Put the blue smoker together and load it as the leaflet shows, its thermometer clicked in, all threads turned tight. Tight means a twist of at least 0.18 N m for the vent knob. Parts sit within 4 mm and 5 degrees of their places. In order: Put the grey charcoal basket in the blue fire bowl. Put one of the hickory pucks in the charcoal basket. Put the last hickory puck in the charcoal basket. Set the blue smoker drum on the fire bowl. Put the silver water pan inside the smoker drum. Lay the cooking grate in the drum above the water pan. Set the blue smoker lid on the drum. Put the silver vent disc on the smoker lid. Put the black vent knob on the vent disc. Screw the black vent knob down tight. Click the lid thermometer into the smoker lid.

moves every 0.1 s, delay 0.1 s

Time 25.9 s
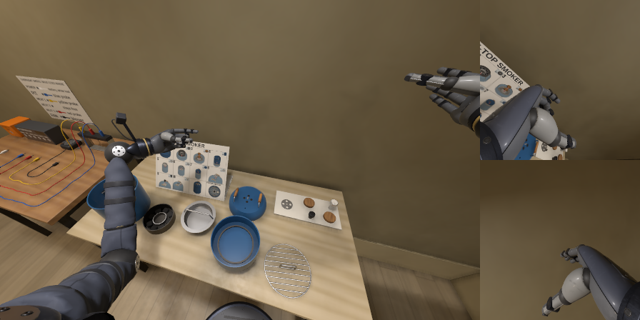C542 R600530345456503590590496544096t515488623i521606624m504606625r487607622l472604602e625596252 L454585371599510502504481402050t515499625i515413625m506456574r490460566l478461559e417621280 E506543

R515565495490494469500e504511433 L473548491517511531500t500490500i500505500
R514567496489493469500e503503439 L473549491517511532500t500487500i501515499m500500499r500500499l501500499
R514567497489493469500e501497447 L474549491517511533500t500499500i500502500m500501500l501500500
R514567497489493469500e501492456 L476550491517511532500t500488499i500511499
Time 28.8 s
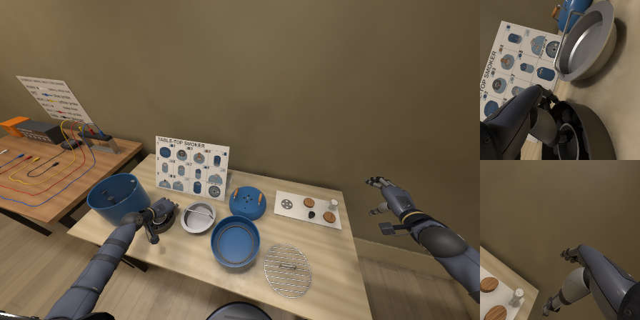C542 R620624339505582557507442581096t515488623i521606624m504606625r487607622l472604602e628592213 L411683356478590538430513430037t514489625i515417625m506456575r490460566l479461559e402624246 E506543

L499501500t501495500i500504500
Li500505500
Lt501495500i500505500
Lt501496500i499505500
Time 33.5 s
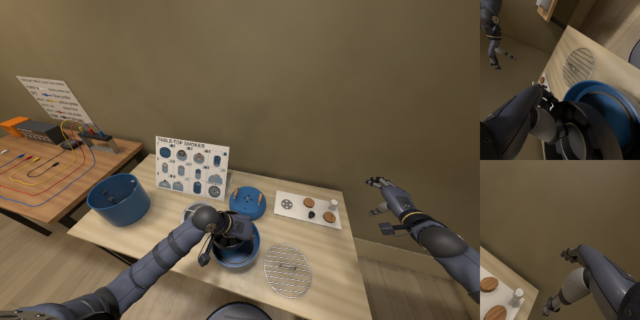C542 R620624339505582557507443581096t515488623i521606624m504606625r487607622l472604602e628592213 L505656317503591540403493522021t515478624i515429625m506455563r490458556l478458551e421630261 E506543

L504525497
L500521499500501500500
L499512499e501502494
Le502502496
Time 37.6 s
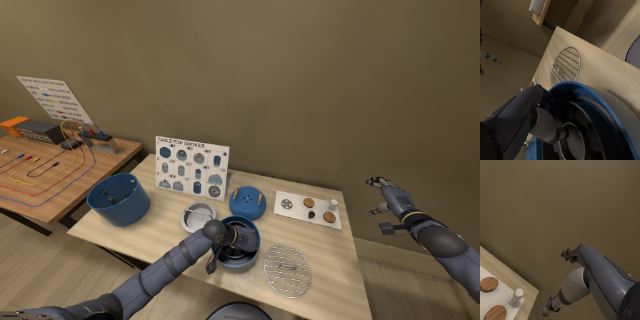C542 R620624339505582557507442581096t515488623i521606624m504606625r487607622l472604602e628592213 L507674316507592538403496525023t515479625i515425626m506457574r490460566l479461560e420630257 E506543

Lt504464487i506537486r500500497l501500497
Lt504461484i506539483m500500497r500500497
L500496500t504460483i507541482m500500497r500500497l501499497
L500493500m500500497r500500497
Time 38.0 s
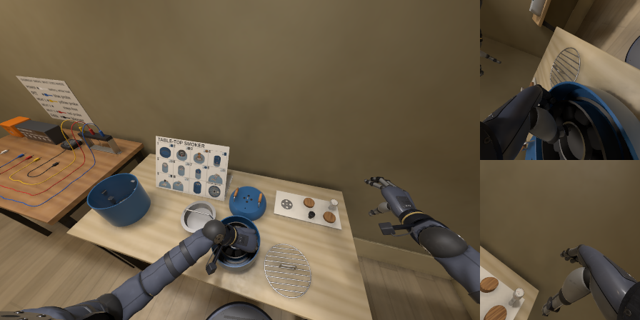C542 R620624339505582557507442581096t515488623i521606624m504606625r487607622l472604602e628592213 L507674316507592538403497526019t515477624i514428625m506456571r490460563l479461557e419630257 E506543

L500492498498500500500m500500497r500500497l500500498
L501492496495500500500i505541482m500500497r500500497l500500498
L501494497496500500500
L500495499m500500497r500499497l500499498
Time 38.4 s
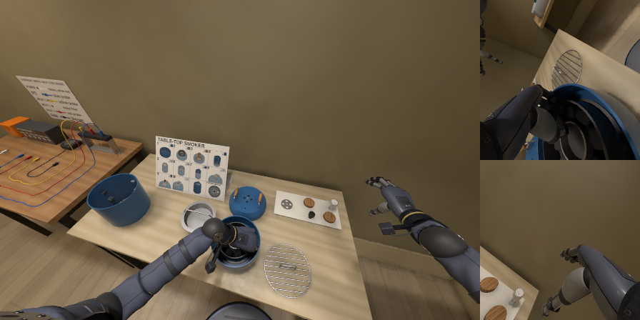C542 R620624339505582557507442581096t515488623i521606624m504606625r487607622l472604602e628592213 L507671315508594534403499526019t517476624i516428625m506456567r490460559l479460554e420630258 E506543

hold
hold
L500499499m500499498r499499499l500499499
hold
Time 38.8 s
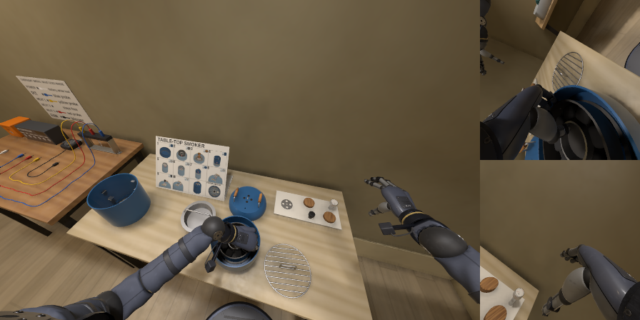C542 R620624339505582557507442581096t515488623i521606624m504606625r487607622l472604602e628591213 L507671315508594534403499526020t517476624i515428625m506456564r490459557l478459552e419630258 E506543

hold
Lr500499499l500499499
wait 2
L500502502500500504500
L500506503501500506500
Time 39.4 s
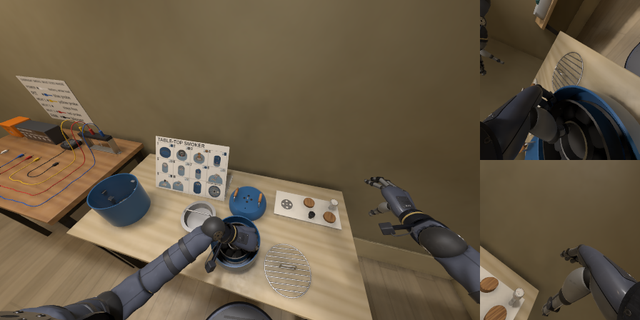C542 R620624339505582557507442581096t515488623i521606624m504606625r487607622l472604602e628592213 L507671315506594534403497526020t517476624i515428625m506455563r490458556l478458551e420630259 E506543

L500508502501500505500
L500508500
hold
L501502498t501461483r500499500
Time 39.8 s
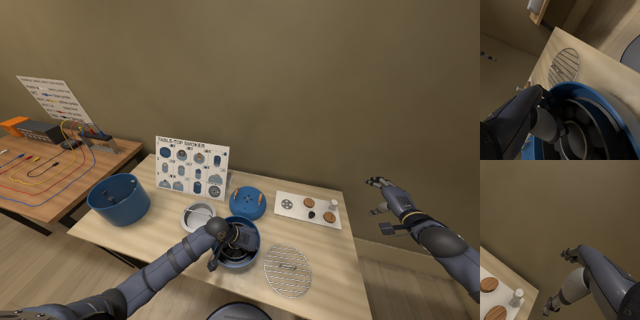C542 R620624339505582557507442581096t515488623i521606624m504606625r487607622l472604602e628592213 L507674316503594534404494526020t517476624i515427625m506455563r490458556l478458551e421630260 E506543

hold
hold
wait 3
L501502499499500499500
L501504500499500496500t501470489i505532489
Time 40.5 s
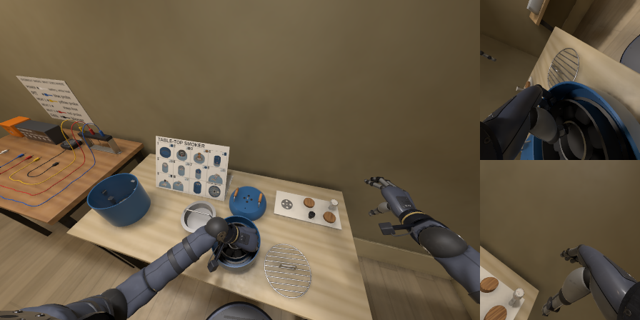C542 R620624339505582557507442581096t515488623i521606624m504606625r487607622l472604602e628592213 L507674315503594534404494526020t516476624i515427625m506455563r490457556l478458551e421630260 E506543

Lt500489498i501512498
Lt500501500i499499500
Lt499502500i498498500
Lt500502500i499496500
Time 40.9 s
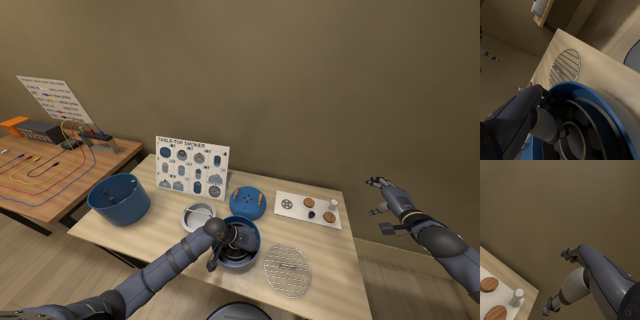C542 R620624339505582557507442581096t515488623i521606624m504606625r487607622l472604602e628592213 L507675316507594534403498526023t516479624i515426625m506455563r490457556l478458551e421630259 E506543

Lt500502500i500496500
L501502499499500500500
L499500499498500496500i500496500e498501495
L497498500498499493500i500495500
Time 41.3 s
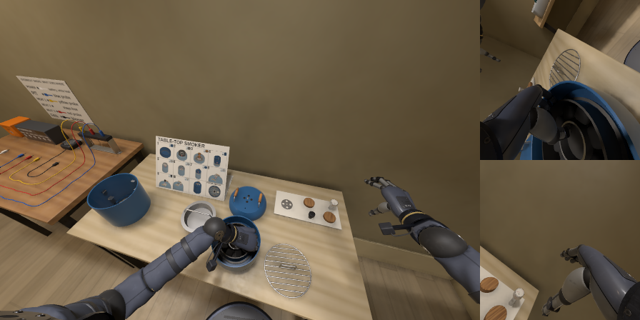C542 R620624339505582557507442581096t515488623i521606624m504606625r487607622l472604602e628592213 L507675316509594532403501526026t516481624i515424625m506455563r490457556l478458551e420630258 E506543

L498498500499499494500
L499499500t500503500i500501500m500501503r500502502l500501502
L499500500t500502500i500504500m500500506r500503504
Lt499500500m500500506r500502507l501502505
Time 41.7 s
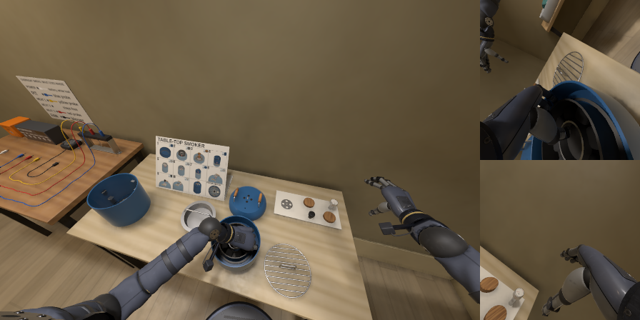C542 R620624339505582557507442581096t515488623i521606624m504606625r487607622l472604602e628591213 L507674316514594532403506525028t516482624i515423625m506456566r490459558l478459552e419630257 E506543

Lm500500506l501503504
Li500502500m500501505r500500504l501501505
Lr500500502l501501502
Lr500500502l500500502
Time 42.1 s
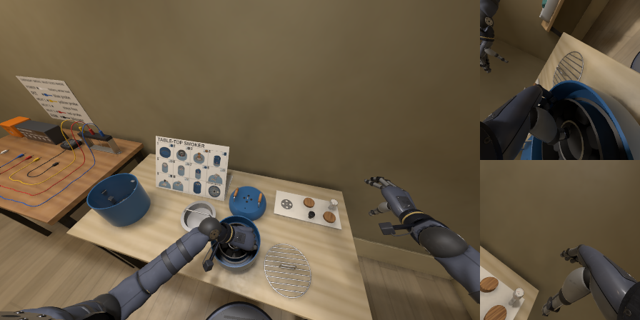C542 R620624339505582557507442581096t515488623i521606624m504606625r487607622l472604602e628591213 L507674316514594532403506525026t515481624i515424626m506457573r490460564l479461558e418630257 E506543

Li500502500r500500501
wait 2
Ri499500500m500493500r500499500 Li500503500
Ri497500500m500467494r500480501l501492504
Ri495500500m501445473r501448487l503463506 Li500503499
Ri495500500m502449457r502437457l507439486
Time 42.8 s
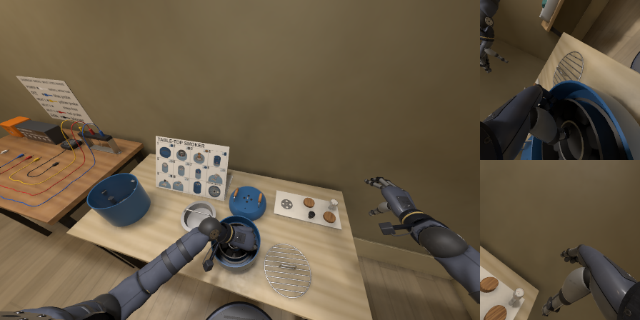C542 R620624339505582557507442581092t515488623i519606624m504584623r488594623l472599605e628591213 L507674316514594532403506525026t515481624i515425626m506457573r490460565l478461559e418630257 E506543

Rm502472461r502458447l506446460
Rm501491478r502486461l505473456
Rm500497491r501499487l501496474
Rm500500494r500500498l500500491
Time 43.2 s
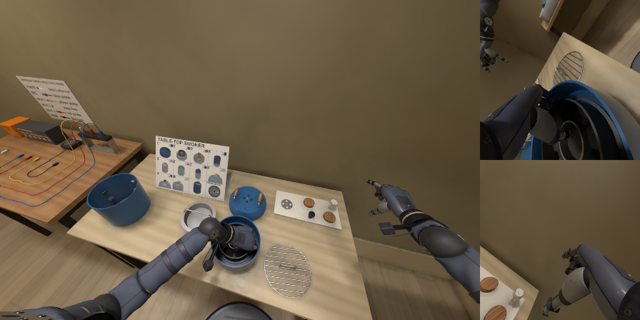C542 R620624339505582557507442581072t515488623i515605624m506544579r490540570l479538567e628591213 L507674316514594532403506525025t515481624i515425625m506457573r490460565l478461559e418630257 E506543

Rr500500498
Rr500501497l500500498 Li501503500
Rr500500498l500500498
Rr500500498
Rl500500498
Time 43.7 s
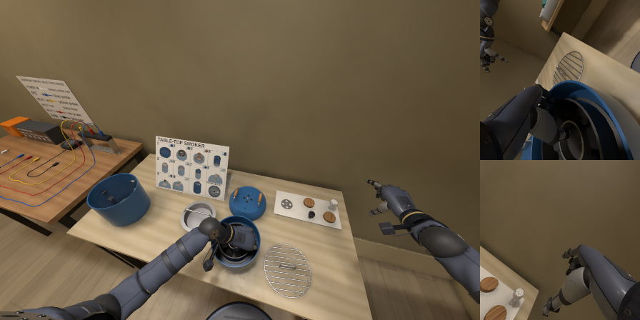C542 R620624339505582557507442581072t515488623i515605624m506544574r490540566l479538561e628591213 L507674316514594532403506525025t515481624i515425625m506457573r490460565l478461559e418630257 E506543

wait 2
Rl500501499 Li500504500
R497504503499499498500t500507502i500487502 L499495500
R492512509496497495500t500512502i500484502 L499484500
R485523517493494492500t500511501i500492501 L499473500
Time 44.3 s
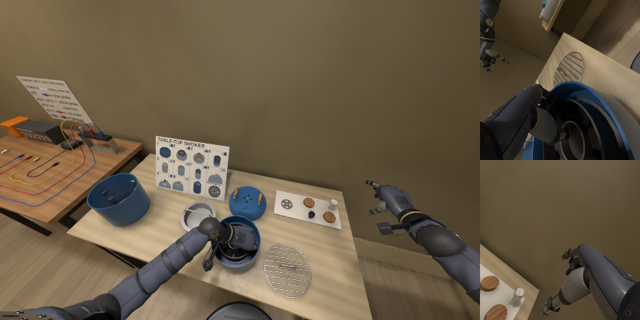C542 R618626341507583555504444583060t515494625i515594626m506544574r490540566l478539559e628592216 L507671316514594532403506525025t515481624i515425626m506457573r490460565l478461559e418630258 E506543

R478534525490491488500t500510500i500496500e503505538 L498466501
R473542530487489485500t500512501i501486500m500500499r500500499l501500499e498512547 L490465504499496498500
R469546533486487483500t500502500i500497500m500499500r500500501l501500500e492516553 L474467511499487494500i500498500r500500501
R467548534485486483500t500515500i500487500m500500499r500500499e486519556 L457471518500479490500m500500501l501500501
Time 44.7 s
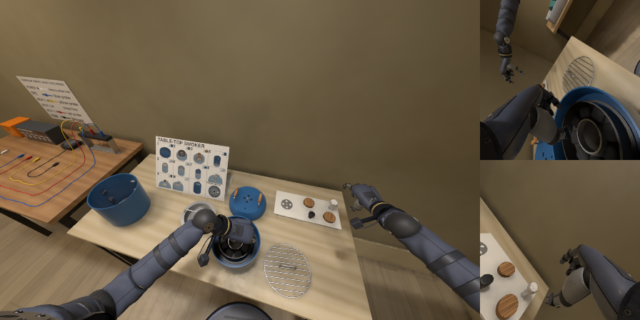C542 R608644352517589542481461590042t515506625i516583626m506544574r490540566l479539559e627596234 L501657318515593532402510517024t515481624i515428625m506457573r490460565l478461559e413628257 E506543

R467548535485487483500t500498499i500506500m500500501r500500501e479519558 L445475522501476489500
R467546534486487483500i500505499 L440478524501475488500i500499500
R470542531488488484500t500492499 L439479525501474488500e474487465
R475537525489490487500 L439481526501473488500e482490466
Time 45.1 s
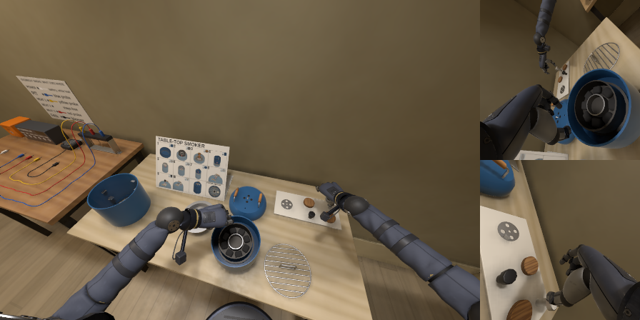C542 R596664366533590528457488589046t515505625i515588625m506544575r490540566l479539559e617604258 L477646328518590540406527481025t515481624i515426625m506457574r490460566l479461559e400623244 E506543

R482527518492493491500 L439482526501473488500e487491469
R489516511495495494500 L439482525501474489500e492493474
R495507505 L438483525501474489500e499496478
R499502501 L438483526501473488500e505501483
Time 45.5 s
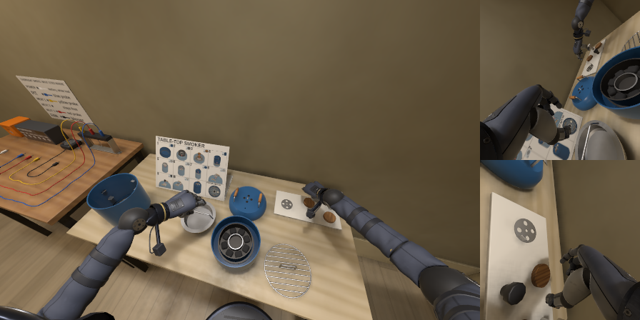C542 R590672371541588523449500586048t515504624i515589625m506544575r490540566l479539559e610605268 L451638339516587547425542449025t515481624i515426625m506457574r490460566l479461559e396619233 E506543

L438484526501473488500e509505489
L439484526501473489500e512508496
L439484526500473489500e515510503
L440484525500474489500e517512510
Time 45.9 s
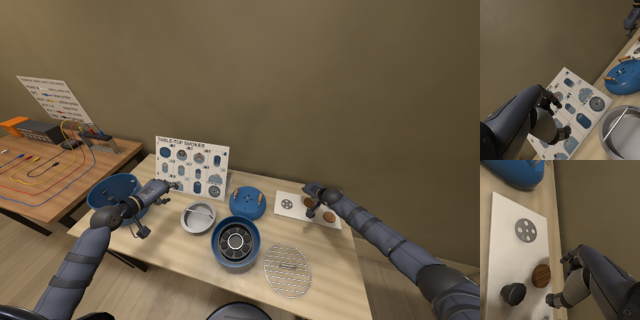C542 R590672371540588524449500586048t515504624i515589625m506544575r490540566l479539559e610606268 L425630350512584554459553426025t515481624i515426625m506457574r490460566l479461559e400622231 E506543

L446485523501477490500e517512515
L456488519501480491500
L468491514500485494500
L479495509500490496500
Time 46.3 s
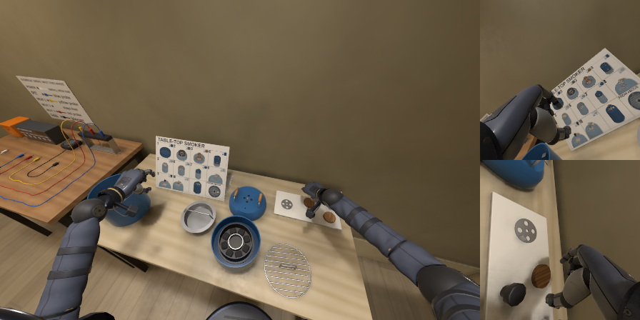C542 R590672371540588524449500586048t515504624i515589625m506544575r490540566l479539559e610606268 L405625358507582557488557419025t515481624i515426625m506457574r490460566l479461559e406626237 E506543

L490497504
hold
L500500500
hold
hold
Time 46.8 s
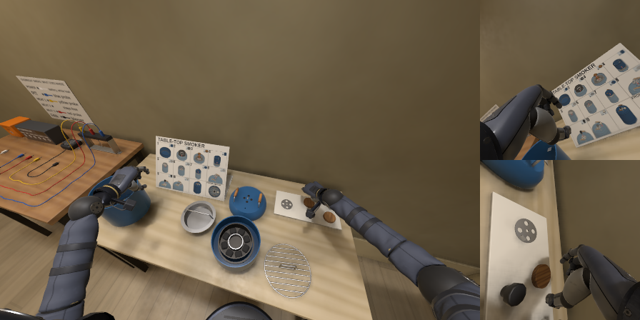C542 R590672371540588524449500586048t515504624i515589625m506544575r490540566l479539559e610606268 L402624359506582557493558419025t515481624i515426625m506457574r490460566l479461559e406626238 E506543

R499512500
R499523500
R500526500
R500521500
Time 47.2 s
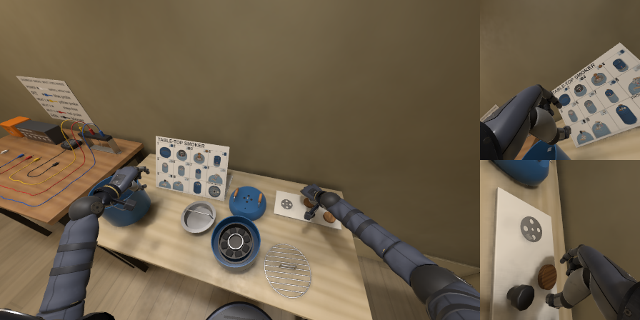C542 R590679372540589523450500586048t515504624i515589625m506544575r490540566l479539559e606608269 L403624359506582557492558419025t515481624i515426625m506457574r490460566l479461559e406626238 E506543

R500512499
hold
hold
Rt500505500i500494500
Rt500506500i500493500
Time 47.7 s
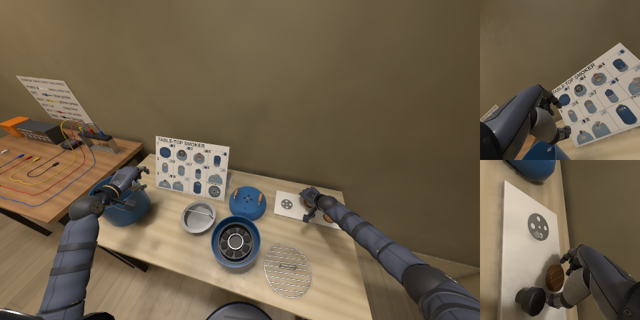C542 R590682371540588524449500586047t515504624i515589625m506544575r490540566l479539559e605609269 L403624359506582557492558419025t515481624i515426625m506457574r490460566l479461559e406626238 E506543

Ri500493500
Rt500505500i500494500
R500500500t500504500i500495500
Rt500504500i500495500
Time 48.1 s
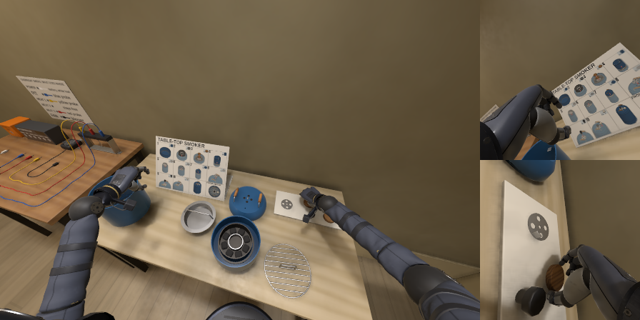C542 R590682371540588524449500586036t515511624i515580625m506544575r490540566l479539559e605609269 L403624359506582557492558419025t515481624i515426625m506457574r490460566l479461559e406626238 E506543

Rt500504500i500496500
Rt500499500i500500501
Rt500506500i500494500m500500499r500500499l500500499
Rt501513499i501487498m500500497r500500497l500500497
R500499500t501518498i501483497
R500492500m500500497r500500497
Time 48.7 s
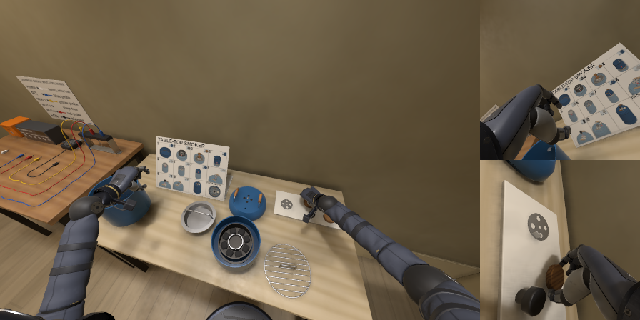C542 R590682371540588524449500586031t515514624i515576625m506544572r490540564l479539557e605609269 L403624359506582557492558419025t515481624i515426625m506457574r490460566l479461559e406626238 E506543

R501484500t501519497i502482497m500500497r500500497l501501498
R500477500m500500497r500500497l501501498
R500476500m500500497r500500497l501501498
R500484500m500500497r500500497l500500498
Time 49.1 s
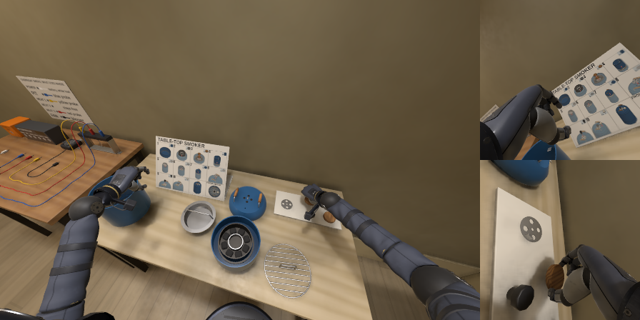C542 R590674371540588524449500586031t515514624i515576626m506544569r490540561l479540555e608607268 L403624359506582557492558419025t515481624i515426625m506457574r490460566l479461559e406626238 E506543

R500494500
Rm500500497r500501497l500500498
hold
Rm501500497l500501498
hold
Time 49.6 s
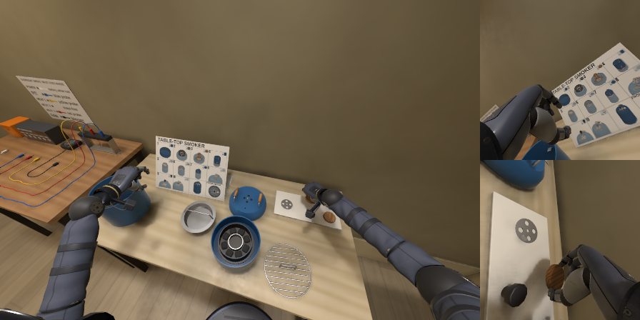C542 R590673371540588524450500586031t515515624i515576626m506544565r491541557l479540552e609606268 L403624359506582557492558419025t515481624i515426625m506457574r490460566l479461559e406626238 E506543

Rm500501498r499501499
hold
R498499499
R490498494500498500500r500502499l500501500
R479496488500495500500
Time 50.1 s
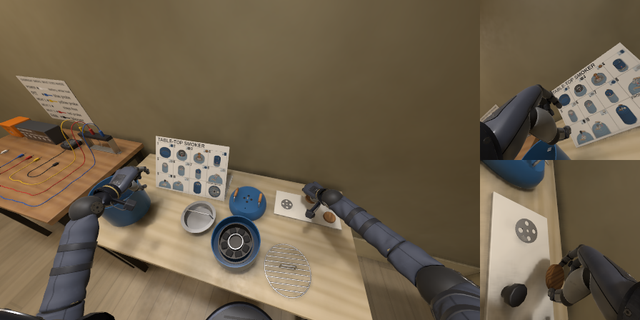C542 R589672371540588524449500586031t515515624i515576626m506545563r490542556l478541551e609606267 L403624359506582557492558419025t515481624i515426625m506457574r490460566l479461559e406626238 E506543

R466493480500492500500
R454489474500490500500
R448487470500488500500
R447487469500487500500
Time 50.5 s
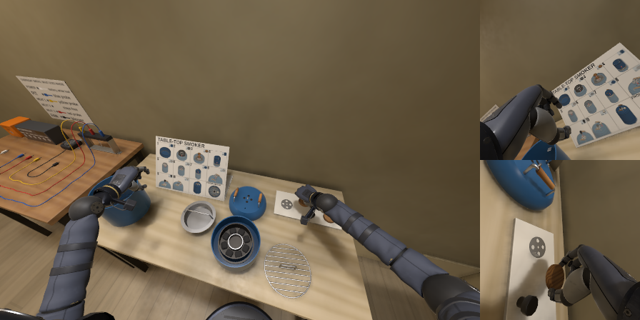C542 R573669362537588529439500579031t515515624i515576626m506545563r490543556l478542551e611608262 L403624359506582557492558419025t515481624i515426625m506457574r490460566l479461559e406626238 E506543

R446487469499487500500
R446486470499487500500
R446486470500487500500e495504501
R446486469500488500500
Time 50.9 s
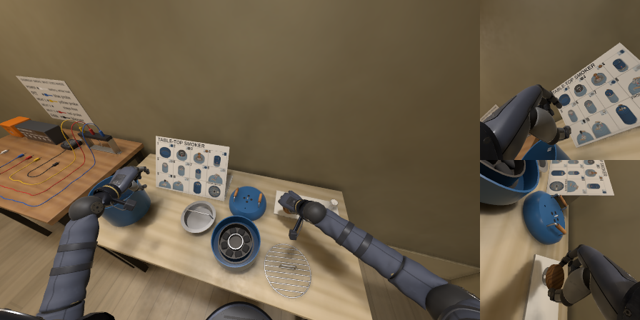C542 R550663349531588535425500566031t515515624i515576626m506545563r490543556l478542551e609610261 L403624359506582557492558419025t515481624i515426625m506457574r490460566l479461559e406626238 E506543

R446486469500488501500
R446488469499487501500
R446488470500487500500
R445489470500487500500
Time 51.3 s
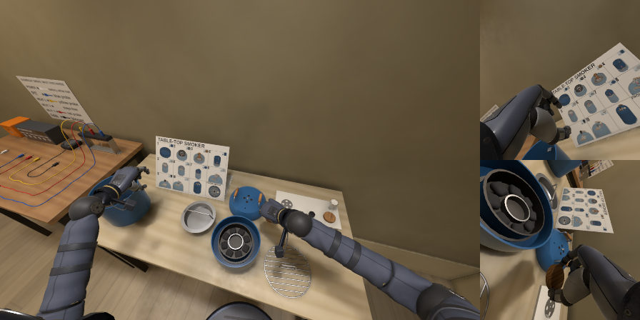C542 R527657335523588540414500550031t515515624i515576626m506545563r490543556l478542551e603615263 L403624359506582557492558419025t515481624i515426625m506457574r490460566l479461559e406626238 E506543

R445492469499487500500
R447495470500488500500
R453503473500489500500
R461511478500490501500
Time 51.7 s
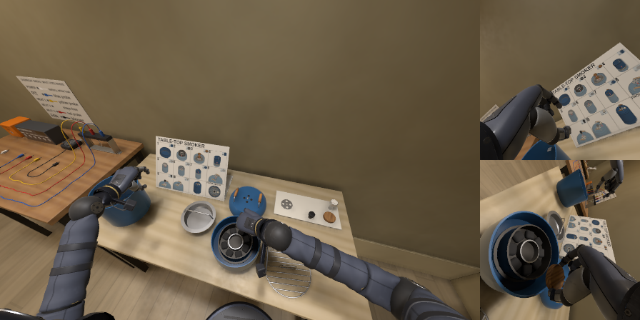C542 R503654322516588544406500534031t515515624i515576626m506545563r490543556l478542551e591620266 L403624359506582557492558419025t515481624i515426625m506457574r490460566l479461559e406626238 E506543

R476519487500493501500
R490524494
R499525498499499500500
R501521500e500501498
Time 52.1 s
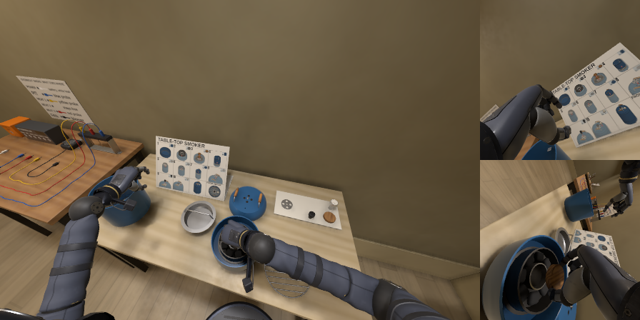C542 R494663317512588545403500526031t515515624i515576626m506545563r490543556l478542551e587623264 L403624359506582557492558419025t515481624i515426625m506457574r490460566l479461559e406626238 E506543

R501512500
R500504500
hold
hold
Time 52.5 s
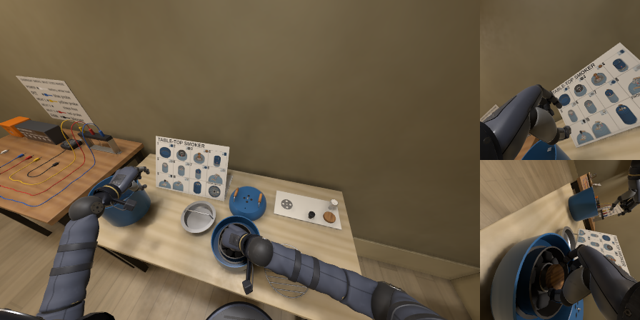C542 R494667317512589545403500526031t515515624i515576626m506545563r490543556l478542551e587623264 L403624359506582557492558419025t515481624i515426625m506457574r490460566l479461559e406626238 E506543

hold
R501504500501500500500
R501508499
R501509499
R500507500t500513498i502486497
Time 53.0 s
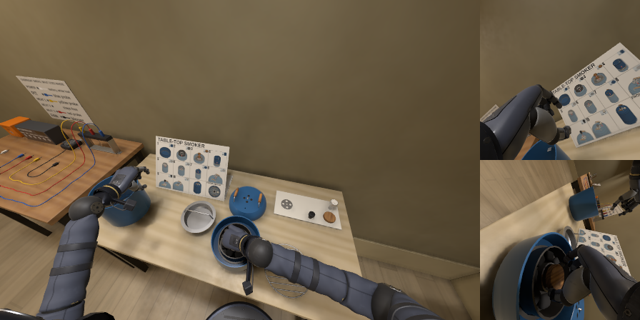C542 R495670317512588545403500526031t515515624i515576626m506545563r490543556l478542551e587624262 L403624359506582557492558419025t515481624i515426625m506457574r490460566l479461559e406626238 E506543

R500505500t500505500i501495500
Rt500499500i500501500
Rt500498500i499502500
Rt500497500i499504500
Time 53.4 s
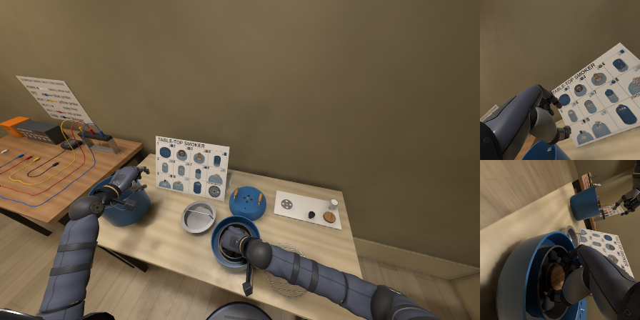C542 R495671317512588546403500526033t515513624i516577626m506545563r490543556l478542551e587624262 L403624359506582557492558419025t515481624i515426625m506457574r490460566l479461559e406626238 E506543

Rt500496500i500504500
Rt500495500i500507500m500499505r500498504l501498503
Rt500497500m500499506l500499503
Rt500499500m500500506r500498507l500499504
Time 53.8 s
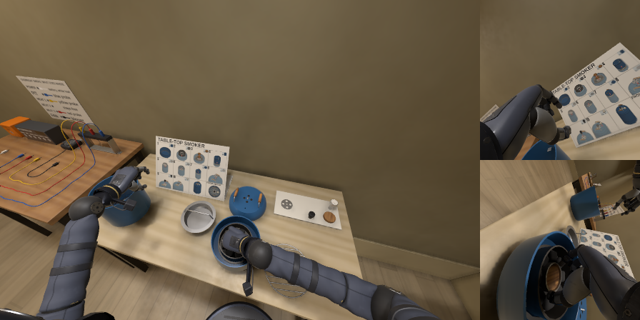C542 R495671317512588546403500526041t515508624i515584626m506544565r490542558l478541553e587624262 L403624359506582557492558419025t515481624i515426625m506457574r490460566l479461559e406626238 E506543

Rm500500506r500500504l500499502
Rm500500505r500500502l501498504
Rm500499504r500500502
Rl501499503
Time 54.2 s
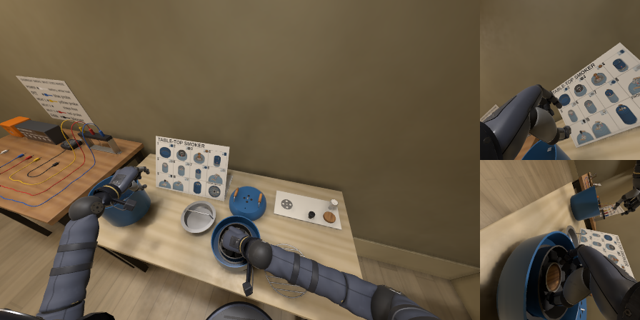C542 R495671317512588546403500526042t515508624i515586626m506544572r490541563l479539557e587624262 L403624359506582557492558419025t515481624i515426625m506457574r490460566l479461559e406626238 E506543

Rm500500501r500500502
Rr500500502l500500501
hold
Rr500499501l500500501
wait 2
R500488500
R501476500t500496500i500504500
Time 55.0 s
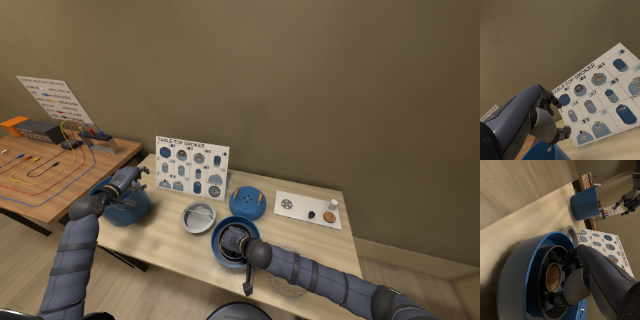C542 R495671317512588545403500526042t515508624i515586626m506544574r490540566l479539560e587624262 L403624359506582557492558419025t515481624i515426625m506457574r490460566l479461559e406626238 E506543

R507468503500502500500
R517469505500504500500
R536477510500507500500
R554488516500510500500
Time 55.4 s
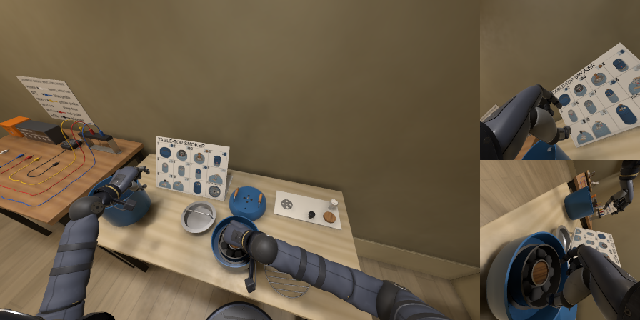C542 R500658319513588545404499530047t515504624i515589626m506544574r490540566l479539560e593620264 L403624359506582557492558419025t515481624i515426625m506457574r490460566l479461559e407626238 E506543

R563495519499512500500
R565498519499513500500
R564500519500513500500
R564502519500512500500e534475485
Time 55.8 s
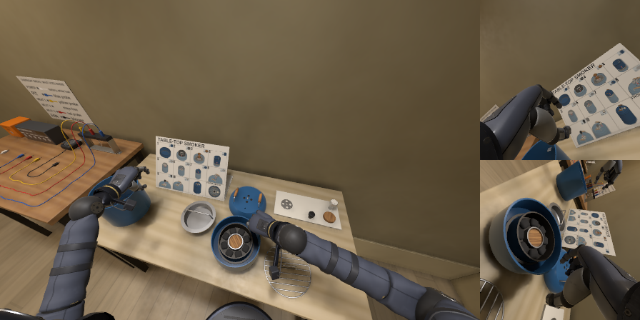C542 R527656327521589541411500546047t515504624i515589626m506544574r490540566l479539560e609612257 L402624359506582557492558419025t515481624i515426625m506457574r490460566l479461559e406626238 E506543

R564503519500512500500e531475486
R565504519500513500500e526476486
R565506519500513500500
R564506519500512500500
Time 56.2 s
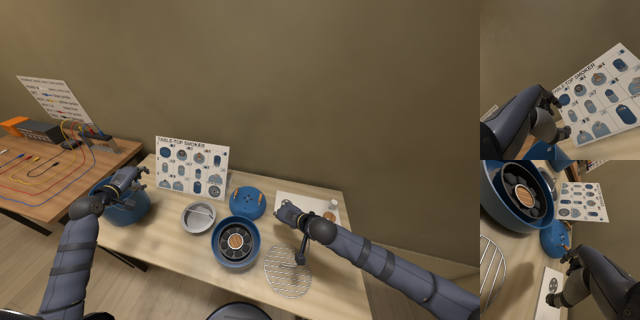C542 R555657335528589536421499562047t515504624i515589626m506544574r490540566l479539560e621601251 L403624359506582557492558419025t515481624i515426625m506457574r490460566l479461559e406626238 E506543

R564508519500512500500
R564509519500512499500
R563511519500512499500
R562513519500512500500
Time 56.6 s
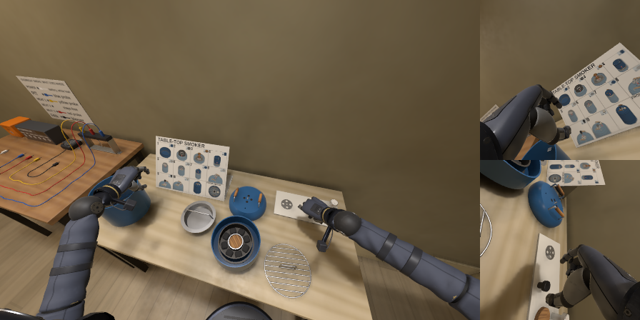C542 R582661343534589531434500575047t515504624i515589626m506544574r490540566l479539560e627595248 L403624359506582557492558419025t515481624i515426625m506457574r490460566l479461559e406626238 E506543

R556517516500512500500
R549518514500511500500
R534519510500508500500
R520517506500505500500 L500500500
